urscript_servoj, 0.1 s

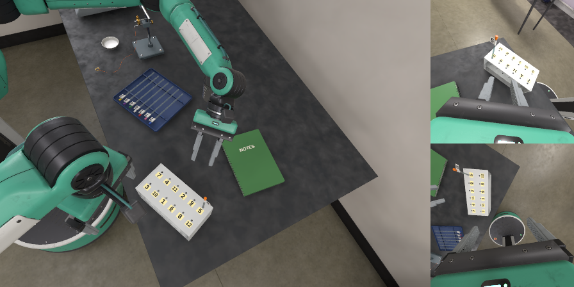R joints 103 20 -88 90 -78 97 -109, 587 -27 295, 0 0 -100, 0 -100 0, 110. L joints 82 48 -87 82 126 -59 -54, 685 189 163, 6 -73 -68, -97 -20 12, 38. Torso joints 615. Camera 779 -84 807, -12 45 -88, 90 42 10
servoj([1.7916, 0.3502, -1.5313, 1.5720, -1.3649, 1.6847, -1.9034]) # right
rq_move(0) # right
servoj([1.4273, 0.8318, -1.5203, 1.4350, 2.1925, -1.0333, -0.9394]) # left
rq_move(167) # left
set_torso([0.615])

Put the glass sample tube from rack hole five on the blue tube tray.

servoj([1.7907, 0.3510, -1.5315, 1.5740, -1.3652, 1.6836, -1.9024]) # right
servoj([1.3594, 0.6651, -1.4385, 1.1796, 2.2902, -1.1411, -1.2542]) # left
set_torso([0.616])
